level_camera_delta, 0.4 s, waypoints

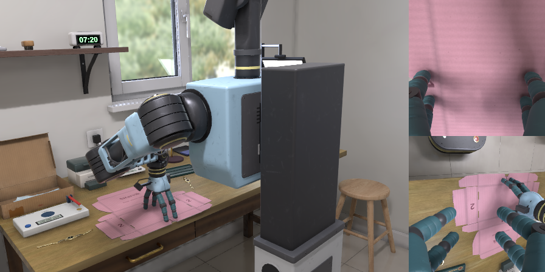R 12 386 1308, -33 91 -27, -69 -43 -58, 50, tips 19 -33 131, 19 33 131, -19 33 131, -19 -33 131. L -175 570 1196, 0 100 0, -65 1 76, 112, tips 18 68 131, 19 -66 132, -19 -66 132, -19 68 131. Base. Camera 584, -1 25 97, 100 3 0

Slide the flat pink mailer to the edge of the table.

R500500500500500500501t500500500i500500500m500500500r500500500 L532502464499498499500t500499500i500500499m500500499r500498500 B500500500
